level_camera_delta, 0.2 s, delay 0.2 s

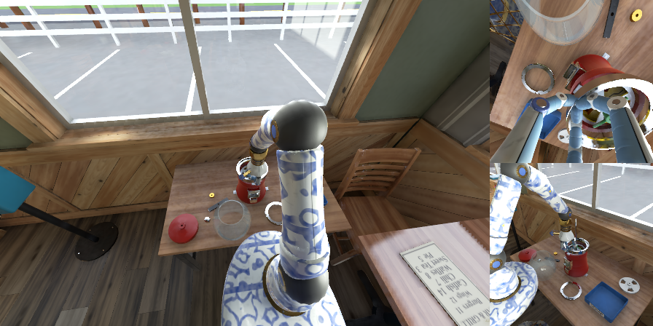R 54 665 464, 0 100 0, -19 0 98, 3, tips 0 -1 142, 6 12 135, -6 13 135. Base. Head -7 49. Camera 882, 0 75 66, 100 0 0

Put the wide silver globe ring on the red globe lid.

R500494501500500500499t500522481i496489496m503488496 B500500500
